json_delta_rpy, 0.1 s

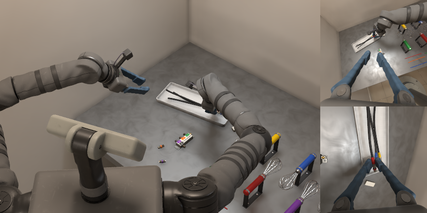R 760 -373 60, 47 -13 -87, 78 -41 48, 10. L 595 -104 339, 41 -61 -68, -91 -31 -27, 22. Camera -781 -170 1515, 73 0 -68, -3 -100 -4

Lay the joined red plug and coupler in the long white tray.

{"right": {"grip": 0.00}}
